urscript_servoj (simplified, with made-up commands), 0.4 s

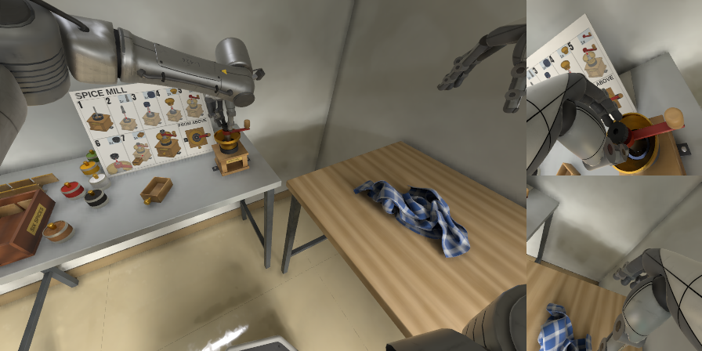R joints 84 120 -59 102 -70 76 -172, 442 -497 353, -1 0 -100, 100 0 -1, 104, tips 9 -10 133, 25 112 135, 7 113 135, -11 113 131. L joints 113 28 -104 83 83 -77 111, 750 -1 176, 0 -1 -100, -84 -54 1, 35, tips 14 -25 134, 25 -76 135, 7 -76 136, -11 -43 71. Torso joints 586. Base. Camera 136 -18 491, 72 -13 -68, -18 -98 0
right: servoj([1.4626, 2.0917, -1.0354, 1.7727, -1.2144, 1.3244, -3.0084])
right: rq_move(0)
right: set_thumb([0.009, -0.010, 0.133])
right: set_index([0.025, 0.112, 0.135])
right: set_middle([0.007, 0.113, 0.135])
right: set_ring([-0.011, 0.113, 0.131])
left: servoj([1.9771, 0.4912, -1.8139, 1.4512, 1.4562, -1.3477, 1.9300])
left: rq_move(170)
left: set_thumb([0.014, -0.025, 0.134])
left: set_index([0.025, -0.076, 0.135])
left: set_middle([0.007, -0.076, 0.136])
left: set_ring([-0.011, -0.043, 0.071])
set_torso([0.586])
set_base([0.000, 0.000, 0.0000])

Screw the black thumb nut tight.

right: servoj([1.4631, 2.0918, -1.0346, 1.7752, -1.2145, 1.3242, -3.0059])
left: servoj([1.9888, 0.3726, -1.8308, 1.2767, 1.5830, -1.5264, 2.1110])
left: rq_move(215)
left: set_thumb([0.016, -0.036, 0.135])
left: set_index([0.026, -0.068, 0.135])
left: set_middle([0.007, -0.067, 0.136])
set_base([0.000, 0.000, -0.0005])
